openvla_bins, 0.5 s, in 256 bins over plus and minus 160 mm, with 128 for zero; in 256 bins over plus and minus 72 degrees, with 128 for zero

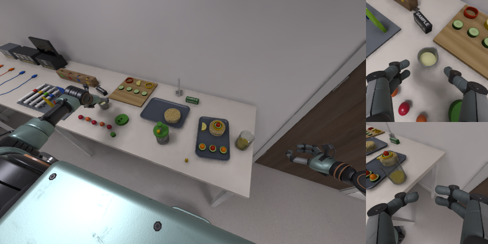R 483 120 621, -28 -27 92, 94 -27 20, 29, tips 0 -24 130, 12 22 131, -12 22 131. L -501 -114 841, -18 1 98, 96 -23 17, 69, tips 0 43 145, 12 -43 147, -12 -43 147. Base. Head 20 53. Camera 684, 0 -60 -80

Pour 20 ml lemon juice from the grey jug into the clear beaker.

128 128 128 128 128 128 58 128 128 128 128 128 128 128 128 128 121 127 168 128 127 127 141 128 128 128 128 128 128 128 128 128 128 128 128 128 128
